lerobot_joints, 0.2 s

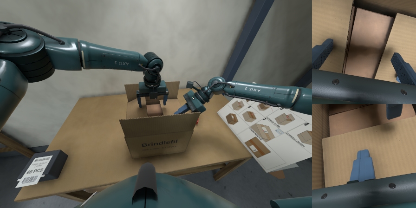R joints 89 56 -101 100 -50 54 -68, 455 -133 227, -5 71 -70, 100 8 1, 0. L joints 110 5 -113 79 -72 72 72, 504 -16 260, 13 1 -99, 8 -100 0, 110. Torso joints 482. Base. Head -4 41. Camera 113 -5 598, 75 -5 -66, -7 -100 0
{"right_j1.pos": 89.3, "right_j2.pos": 55.6, "right_j3.pos": -100.8, "right_j4.pos": 99.6, "right_j5.pos": -49.9, "right_j6.pos": 54.0, "right_j7.pos": -68.4, "right_grip.pos": 0, "left_j1.pos": 110.5, "left_j2.pos": 5.4, "left_j3.pos": -113.3, "left_j4.pos": 79.0, "left_j5.pos": -72.2, "left_j6.pos": 72.2, "left_j7.pos": 72.5, "left_grip.pos": 100, "t1.pos": 481.7, "forward.pos": 0.0, "left.pos": 0.0, "turn_left.pos": 0.0, "pan.pos": -4.0, "tilt.pos": 41.1}

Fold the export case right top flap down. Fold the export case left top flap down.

{"right_j1.pos": 88.7, "right_j2.pos": 55.6, "right_j3.pos": -101.0, "right_j4.pos": 98.9, "right_j5.pos": -50.1, "right_j6.pos": 54.2, "right_j7.pos": -69.2, "right_grip.pos": 0, "left_j1.pos": 108.1, "left_j2.pos": 3.9, "left_j3.pos": -114.3, "left_j4.pos": 77.7, "left_j5.pos": -73.5, "left_j6.pos": 70.1, "left_j7.pos": 73.0, "left_grip.pos": 100, "t1.pos": 481.4, "forward.pos": 0.1, "left.pos": -0.1, "turn_left.pos": 0.0, "pan.pos": -4.0, "tilt.pos": 41.1}
